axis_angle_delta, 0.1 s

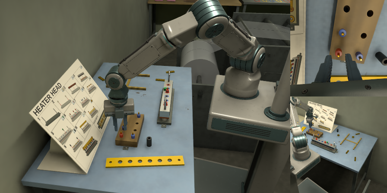R 495 341 80, 0 0 -100, -91 -42 0, 25. Base. Camera 162 1023 702, 27 -80 -54, -95 -32 -1

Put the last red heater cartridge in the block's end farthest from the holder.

position: 0.0 0.0 -0.3; rotation: 0.75 -0.65 0.08 0.3
base: 0.0 0.0 0.0
